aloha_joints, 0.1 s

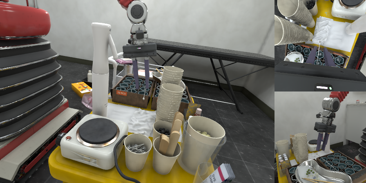R joints -89 70 66 -12 32 95, 69 755 115, 11 22 -97, 7 -98 -21, 30. Camera 641 820 345, -90 -13 -41, -20 97 12
[-1.546, 1.225, 1.149, -0.209, 0.556, 1.654, 0.24]

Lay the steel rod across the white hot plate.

[-1.544, 1.248, 1.122, -0.207, 0.559, 1.651, 0.24]
